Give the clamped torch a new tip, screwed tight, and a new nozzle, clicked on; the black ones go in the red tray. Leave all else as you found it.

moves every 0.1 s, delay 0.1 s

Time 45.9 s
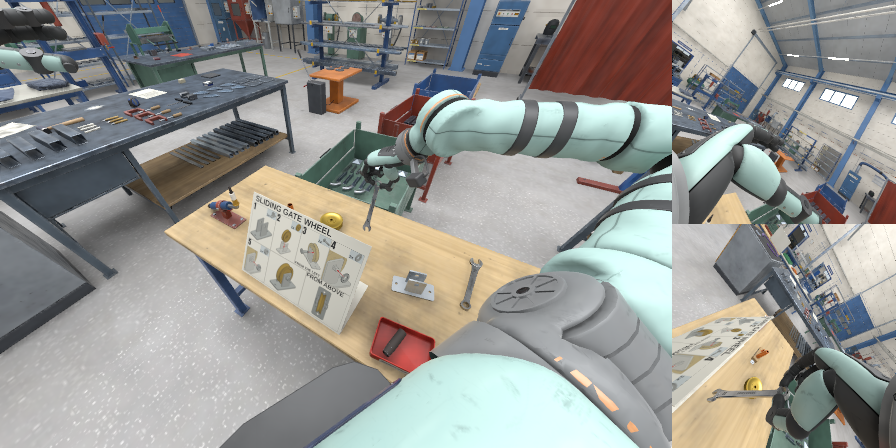C546 R520576353506598518419495558004t515526590i516549592m506538553e607535309 L431509319576505565562523425080t513510603i518411604m503411605e375566238 E471546

R458489480502482498500
R458488480502482498500
R459489480502482498500
R460489481501482498500
R462489482501483498500t502509496i501491494
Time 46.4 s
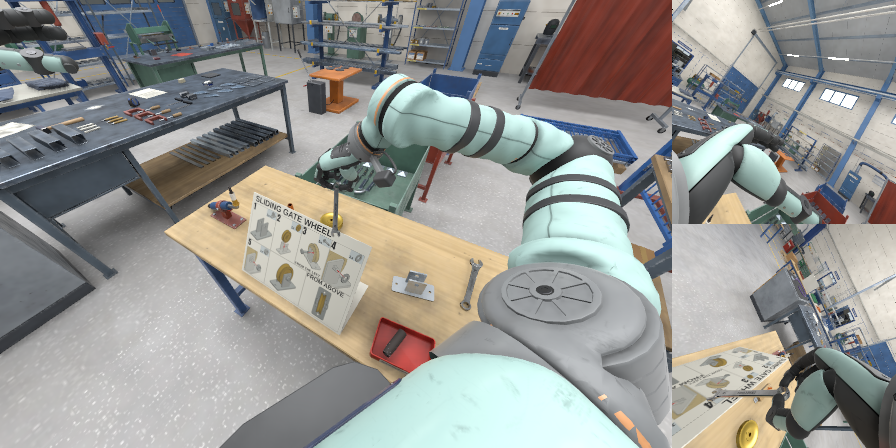C546 R497571342504597523403498526004t515526590i516549592m506538553e589548328 L431509319576505565562523425080t513510603i518411604m503411605e376566238 E471546

R465490483501485499500
R473492487501488500500
R481494490501492500500
R490496494501495500500
R498497497
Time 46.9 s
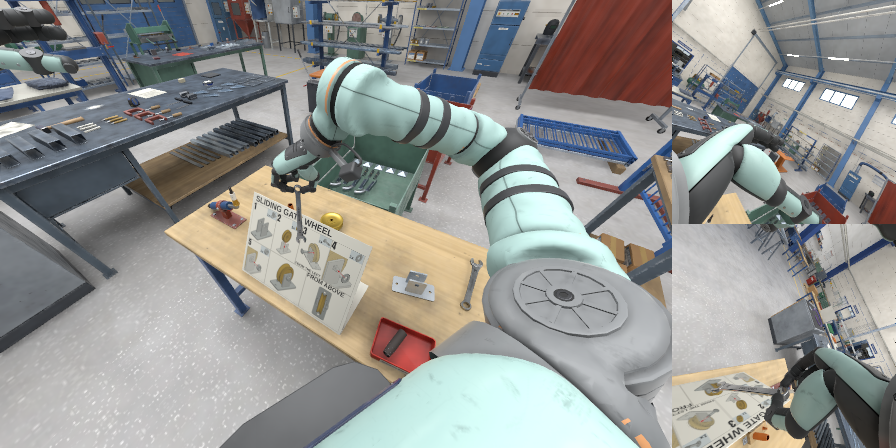C546 R480567335501597525400500501005t516526590i515548591m506538553e571549337 L431509319576505565562523425080t513510603i518411604m503411605e376566237 E471546

hold
hold
hold
hold
hold
